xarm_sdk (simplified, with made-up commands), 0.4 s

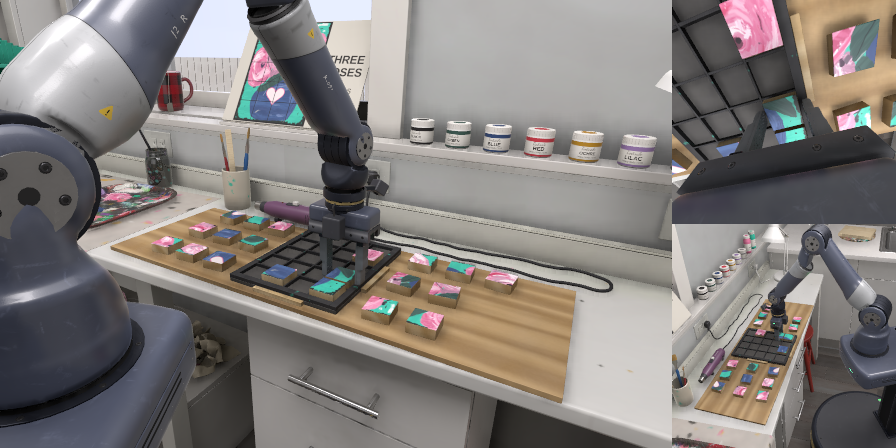R 401 -280 37, 0 0 -100, -50 -87 0, 53. Base. Camera -275 -266 381, 94 0 -35, 0 -100 1
arm.set_servo_cartesian([401.1, -280.3, 37.5, 179.9, -0.2, -29.7])
arm.set_gripper_position(413)
base.move(0.0, 0.0, 0.0)

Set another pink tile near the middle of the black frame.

arm.set_servo_cartesian([401.6, -280.6, 48.7, 179.9, -0.2, -29.8])
arm.set_gripper_position(431)
